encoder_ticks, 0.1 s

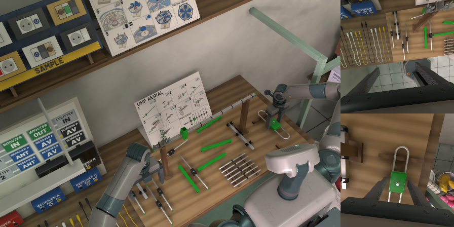R joints 93 66 -120 94 -91 62 29, 553 -505 46, 0 0 -100, -1 -100 0, 74. L joints 119 69 -97 127 111 -100 59, 433 358 369, 0 0 -100, 0 -100 0, 128. Torso joints 757. Base. Camera -242 569 1666, 57 -30 -77, -53 -85 -6
3104,2797,677,3121,1012,2749,2377,74,3404,2828,947,3489,3309,911,2723,128,757,0,0,2048

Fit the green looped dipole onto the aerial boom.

3094,2793,677,3116,1009,2738,2377,74,3404,2828,947,3489,3309,911,2723,128,757,0,0,2048
